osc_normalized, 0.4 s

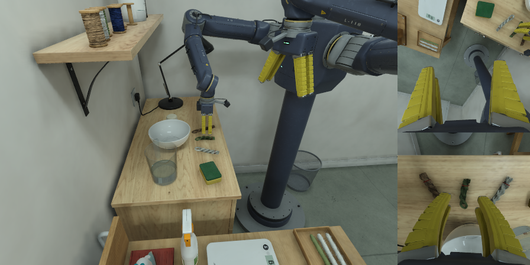R 521 -50 65, 0 0 -100, 43 90 0, 56. L 436 297 389, 0 0 -100, 17 -99 0, 110. Camera 884 729 625, -31 -77 -56, -92 39 -2

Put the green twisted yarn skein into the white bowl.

[0.007, -0.001, -0.263, 0.012, 0.001, -0.015, 0.00, 0.000, 0.000, 0.000, 0.000, 0.000, 0.000, -1.00]
